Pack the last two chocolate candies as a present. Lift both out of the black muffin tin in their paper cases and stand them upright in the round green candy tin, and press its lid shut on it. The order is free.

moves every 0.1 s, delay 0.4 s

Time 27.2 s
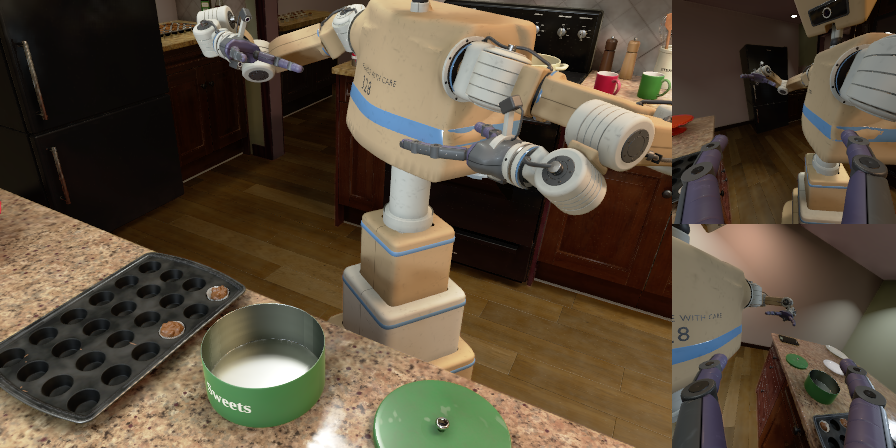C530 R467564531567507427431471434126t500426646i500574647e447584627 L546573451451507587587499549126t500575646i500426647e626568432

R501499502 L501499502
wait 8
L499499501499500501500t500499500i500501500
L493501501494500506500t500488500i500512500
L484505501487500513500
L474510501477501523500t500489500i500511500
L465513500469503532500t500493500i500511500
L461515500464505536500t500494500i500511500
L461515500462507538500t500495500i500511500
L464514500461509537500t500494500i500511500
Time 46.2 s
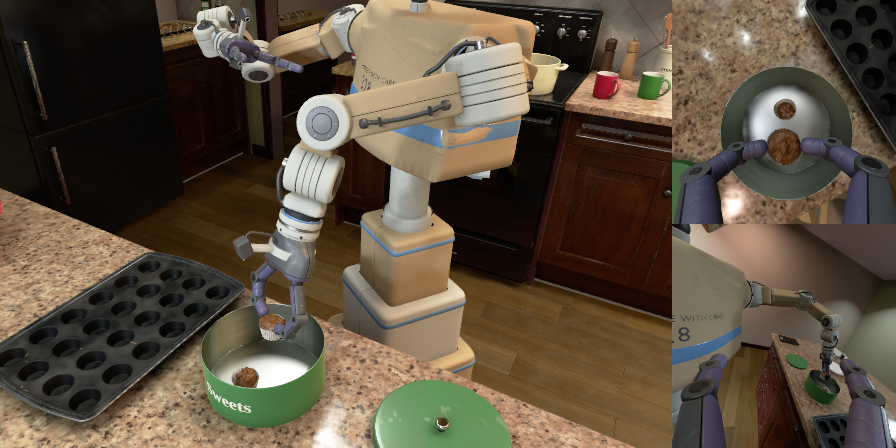C530 R467564531567507427431471434126t500426646i500574647e447584627 L478627399472594481443500582033t500525630i500476631e550543414

L501502501
L500510501
L500521501
L500532501500500501500
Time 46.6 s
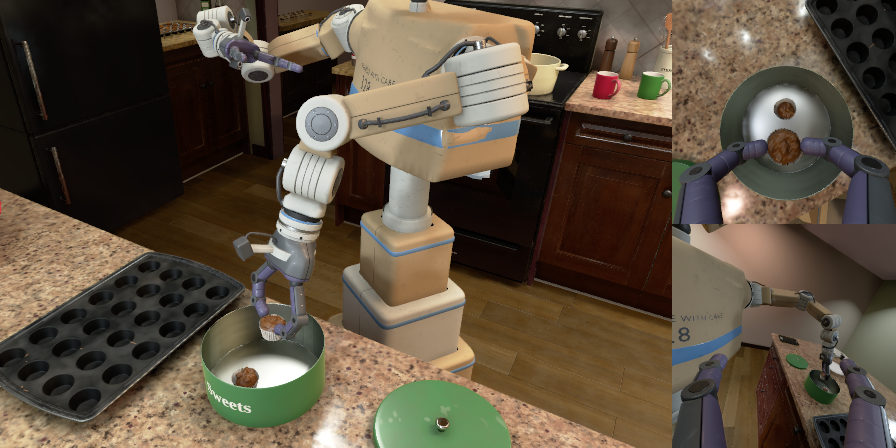C530 R467564531567507427431470434126t500426646i500574647e447584627 L479627399472594481443500582033t500525630i500476631e550543414

L500535501
L501532501
L501523501
L501515501
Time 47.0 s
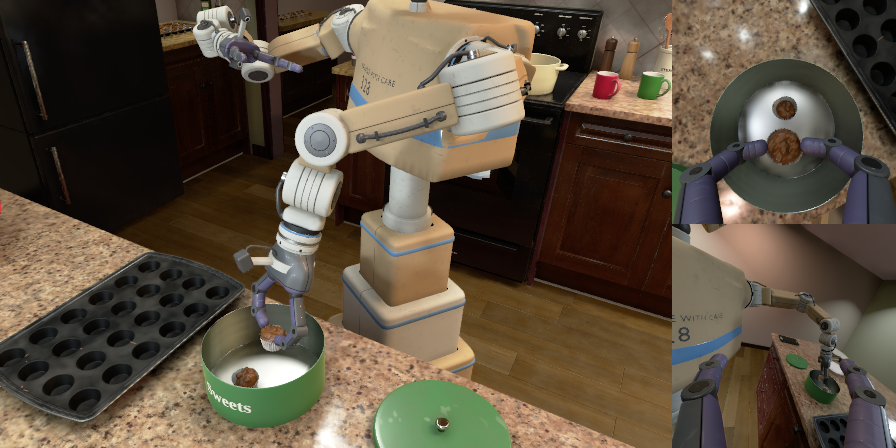C530 R467564531567507426431471434126t500426646i500574647e447584627 L478634399472594481443500582033t500525630i500476631e548546414

L501508501t500499499i500502499
L501502501t500501500i500501500
Lt500502500i500498500
L502500501t500504500i500495500
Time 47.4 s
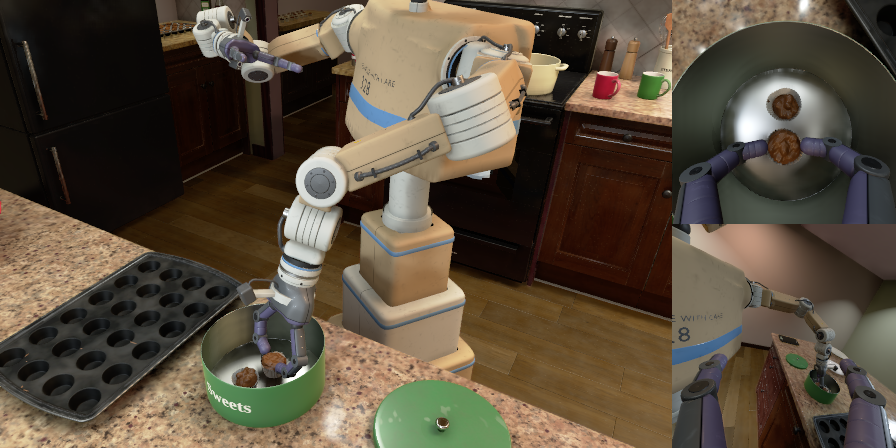C530 R467564531567507427431471434126t500426646i500574647e447584627 L478647399472594481443500582033t500525630i500476631e546553414

hold
hold
hold
hold
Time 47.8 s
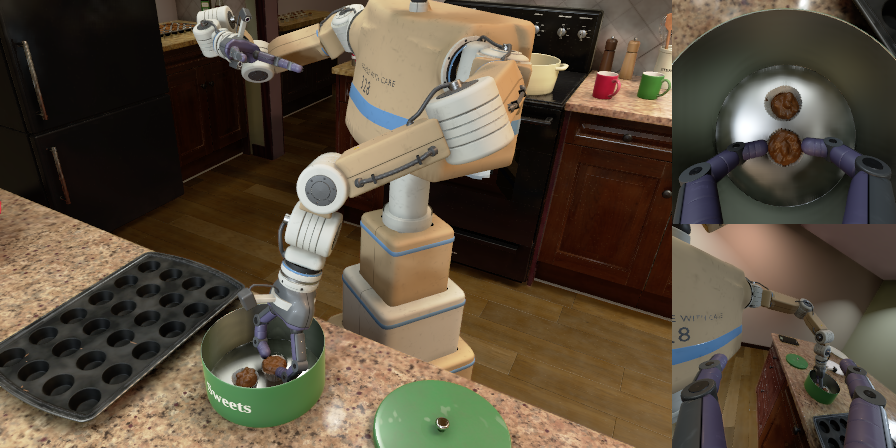C530 R467564531567507427431470434126t500426646i500574647e447584627 L478648399471594481443500582034t500526630i500475630e546554414

L500498501
L499498502
L498498502
hold
hold
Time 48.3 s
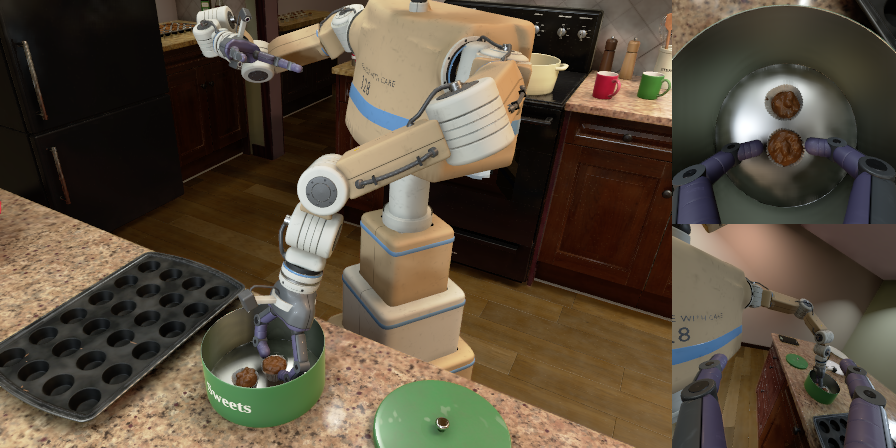C530 R467564531567507427431470434126t500426646i500574647e447584627 L478649399471594481443500582042t500529630i500471631e546554414

hold
L501490501
L502480501
L505469499500499500500
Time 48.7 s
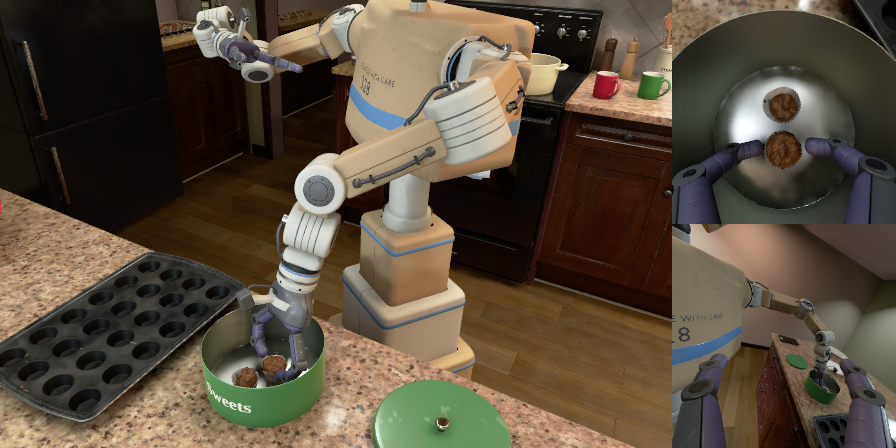C530 R467564531567507427431471434126t500426646i500574647e447584627 L477649399471594481443500582042t500529630i500471631e545555414

L511463496500498500500t500493500i500505500
L525466490499496501500
L538477484499494501500i500505500
L546486480499493501500t500501500i500501500
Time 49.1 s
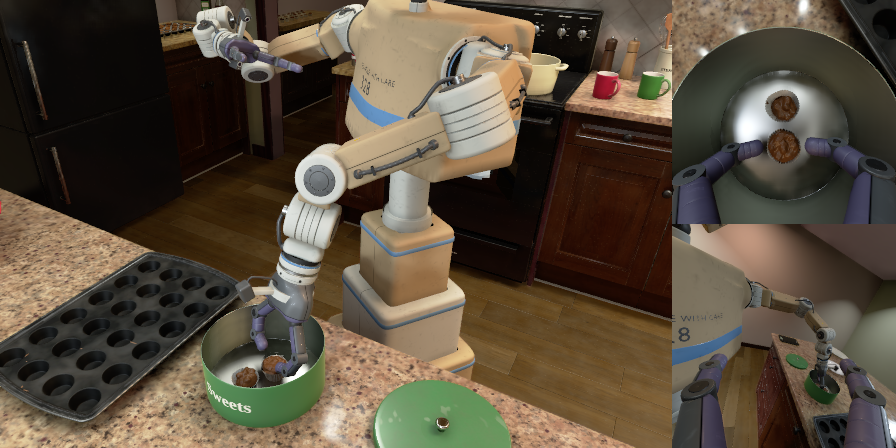C530 R467564531567507427431471434126t500426646i500574647e447584627 L478644399471594481443500582042t500529630i500471631e546553414

L549491478499493501500t500499499i500505498e546510492
L549495479499492501500t500502499i500502499e545513495
L549498479498492501500t500497498i500508497e542512499
L548500479498492501500t500499500i500502500e542512502
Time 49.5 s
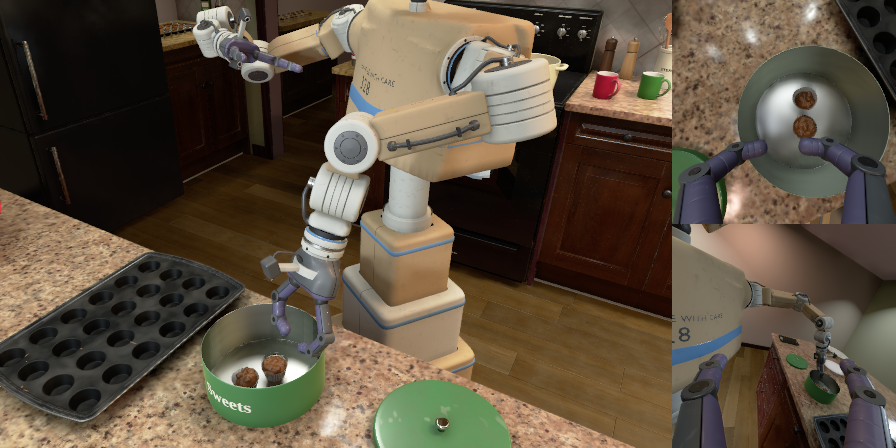C530 R467564531568507427431470434126t500426646i500574647e447584627 L489632394471593478438500578031t500523630i500476630e558547411

L548501479498492501500t500495499i500507498
L549504479498492501500t500500501i500497502
L547508480498492501500t500501501
L543513482499493501500
